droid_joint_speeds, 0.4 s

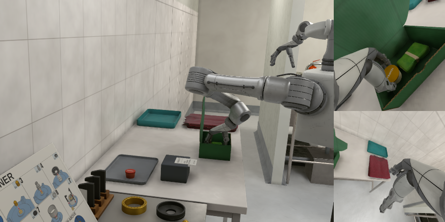R joints 32 142 -43 106 -35 45 162, 439 -513 444, 0 0 -100, 100 0 0, 104, tips 9 -10 133, 25 112 135, 7 113 135, -11 113 131. L joints 88 30 -97 110 -131 84 -59, 523 17 44, 0 0 -100, -97 -24 0, 50, tips 13 -17 134, 25 -83 135, 6 -82 135, -11 -77 131. Torso joints 758. Base. Camera -317 1487 626, 61 -76 -23, -78 -63 4

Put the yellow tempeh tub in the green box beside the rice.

[-0.01, 0.00, 0.00, 0.00, 0.00, 0.00, 0.00, 0.00, 0.000, 0.000, 0.000, 0.000, 0.000, 0.000, 0.000, 0.000, 0.000, 0.000, 0.000, 0.000, -0.04, -0.03, -0.03, -0.03, -0.04, -0.02, 0.01, 0.67, -0.002, -0.001, 0.002, 0.000, 0.000, 0.000, 0.000, 0.000, 0.000, 0.000, 0.000, 0.000, 0.000, 0.000, 0.000, 0.000]
